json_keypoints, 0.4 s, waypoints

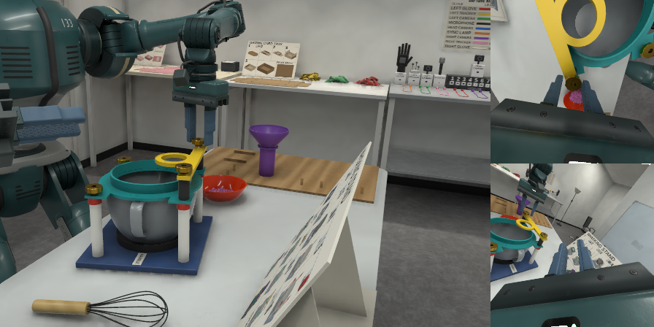R 569 -218 307, 24 97 -1, 69 -16 71, 20. L 450 146 204, 0 1 -100, -100 -9 0, 35. Base. Camera 1096 -540 439, -58 76 -29, 79 62 4
{"right": {"points": [539.5, -334.3, 308.2, 554.8, -214.6, 293.0, 582.2, -221.2, 321.0]}, "left": {"points": [450.0, 145.5, 323.6, 423.0, 143.8, 203.5, 477.9, 148.5, 203.7]}, "base": [0.0, 0.0, 0.000]}

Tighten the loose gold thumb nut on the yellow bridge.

{"right": {"points": [539.5, -334.2, 308.2, 554.9, -214.5, 292.9, 582.2, -221.1, 321.0]}, "left": {"points": [448.8, 144.3, 323.4, 444.1, 152.9, 203.4, 457.0, 137.1, 203.5]}}
